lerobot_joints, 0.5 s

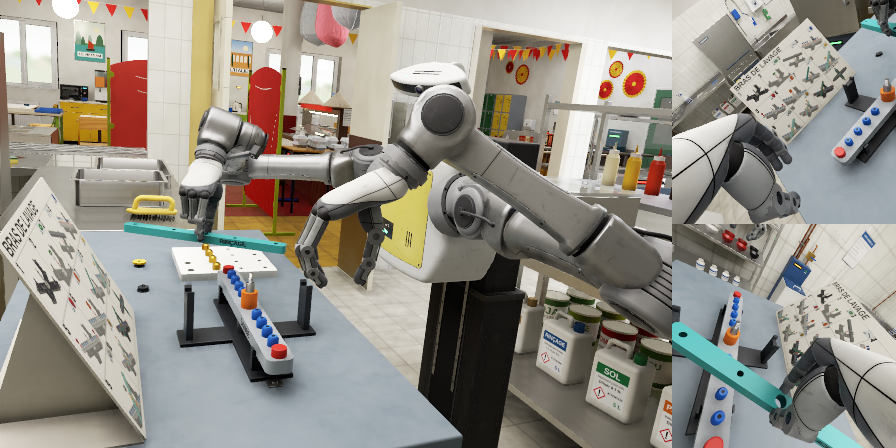R joints 73 46 -49 122 76 -76 29, 570 -8 155, 0 -1 -100, 51 86 -1, 10, tips 16 32 133, 17 67 135, 7 48 67, -11 47 60. L joints 2 86 32 130 92 -85 26, 467 451 220, 0 0 -100, -97 26 0, 36, tips 14 -24 134, 25 -77 135, 7 -77 135, -11 -77 131. Torso joints 647. Base. Camera 742 1064 440, -38 -90 -23, -92 37 9
{"right_j1.pos": 72.6, "right_j2.pos": 45.8, "right_j3.pos": -48.9, "right_j4.pos": 122.2, "right_j5.pos": 76.1, "right_j6.pos": -76.1, "right_j7.pos": 29.1, "right_grip.pos": 9, "right_thumb_x.pos": 15.6, "right_thumb_y.pos": 32.1, "right_thumb_z.pos": 133.5, "right_index_x.pos": 16.5, "right_index_y.pos": 67.4, "right_index_z.pos": 135.0, "right_middle_x.pos": 7.3, "right_middle_y.pos": 48.3, "right_middle_z.pos": 67.3, "right_ring_x.pos": -10.8, "right_ring_y.pos": 47.0, "right_ring_z.pos": 60.2, "left_j1.pos": 1.9, "left_j2.pos": 85.9, "left_j3.pos": 31.9, "left_j4.pos": 130.2, "left_j5.pos": 92.5, "left_j6.pos": -85.1, "left_j7.pos": 26.0, "left_grip.pos": 35, "left_thumb_x.pos": 14.3, "left_thumb_y.pos": -24.2, "left_thumb_z.pos": 133.8, "left_index_x.pos": 24.8, "left_index_y.pos": -76.7, "left_index_z.pos": 135.4, "left_middle_x.pos": 6.6, "left_middle_y.pos": -76.7, "left_middle_z.pos": 135.3, "left_ring_x.pos": -11.1, "left_ring_y.pos": -77.0, "left_ring_z.pos": 131.3, "t1.pos": 646.5, "forward.pos": 0.0, "left.pos": 0.0, "turn_left.pos": 0.0}

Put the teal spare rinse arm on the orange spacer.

{"right_j1.pos": 79.6, "right_j2.pos": 33.2, "right_j3.pos": -50.0, "right_j4.pos": 114.2, "right_j5.pos": 84.3, "right_j6.pos": -74.8, "right_j7.pos": 15.1, "right_grip.pos": 0, "right_thumb_x.pos": 19.6, "right_thumb_y.pos": 68.0, "right_thumb_z.pos": 118.5, "right_index_x.pos": 23.5, "right_index_y.pos": 33.2, "right_index_z.pos": 118.5, "right_middle_x.pos": 7.3, "right_middle_y.pos": 48.3, "right_middle_z.pos": 67.3, "right_ring_x.pos": -10.8, "right_ring_y.pos": 47.0, "right_ring_z.pos": 60.2, "left_j1.pos": 1.9, "left_j2.pos": 85.8, "left_j3.pos": 32.0, "left_j4.pos": 130.3, "left_j5.pos": 92.5, "left_j6.pos": -85.1, "left_j7.pos": 26.1, "left_grip.pos": 35, "left_thumb_x.pos": 14.4, "left_thumb_y.pos": -24.1, "left_thumb_z.pos": 133.5, "left_index_x.pos": 24.9, "left_index_y.pos": -76.8, "left_index_z.pos": 135.5, "left_middle_x.pos": 6.6, "left_middle_y.pos": -76.5, "left_middle_z.pos": 135.0, "left_ring_x.pos": -11.1, "left_ring_y.pos": -77.1, "left_ring_z.pos": 131.6, "t1.pos": 646.6, "forward.pos": 0.1, "left.pos": -0.1, "turn_left.pos": 0.0}
